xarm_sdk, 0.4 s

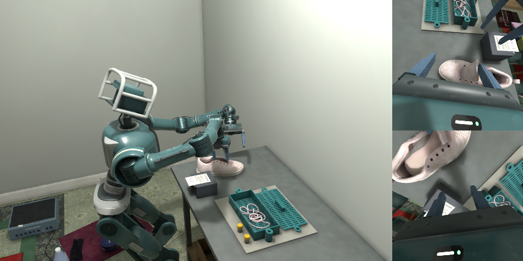R 470 19 159, 11 -3 -99, 89 -43 11, 60. L 562 133 157, -2 -75 -66, -100 2 1, 100. Base. Camera 205 -1525 1133, 8 88 -46, 99 -11 -4
right.set_servo_cartesian([469.9, 18.8, 158.6, 173.5, -1.1, 64.3])
right.set_gripper_position(460)
left.set_servo_cartesian([561.5, 133.4, 156.7, 179.3, -48.4, -90.6])
left.set_gripper_position(771)
base.move(0.0, 0.0, 0.0)

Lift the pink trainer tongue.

right.set_servo_cartesian([438.3, 111.6, 145.6, 177.4, 0.6, 80.8])
left.set_servo_cartesian([562.4, 133.5, 156.3, 178.7, -48.6, -90.0])
left.set_gripper_position(770)
base.move(0.0, -0.1, 0.0)
